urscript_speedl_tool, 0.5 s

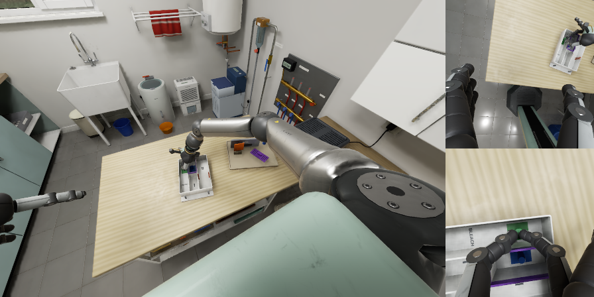R -224 723 482, -41 91 1, -17 -9 98, 1, tips 0 -12 145, 23 103 129, 0 7 147, -23 103 129. L -412 358 111, -7 92 38, 88 -12 46, 126, tips 0 76 145, 23 -74 147, 0 -74 147, -23 -74 147. Base. Head -28 50. Camera 783, 0 77 64, 100 0 0

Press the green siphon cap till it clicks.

speedl(in_tool([-0.017, -0.004, 0.036, 0.00, 0.00, 0.00]), a=5) # right
rq_move(255) # right
set_thumb([0.000, 0.036, -0.020]) # right
set_index([0.000, -0.010, 0.009]) # right
set_middle([0.000, -0.051, -0.033]) # right
set_ring([0.000, -0.010, 0.009]) # right
speedl(in_tool([-0.002, 0.000, -0.002, 0.00, 0.00, 0.00]), a=5) # left
rq_move(0) # left
set_thumb([0.000, 0.000, 0.000]) # left
set_index([0.000, 0.000, 0.000]) # left
set_middle([0.000, 0.000, 0.000]) # left
set_ring([0.000, 0.000, 0.000]) # left
set_base([0.000, 0.000, 0.000])
set_head([0.00, 0.00])
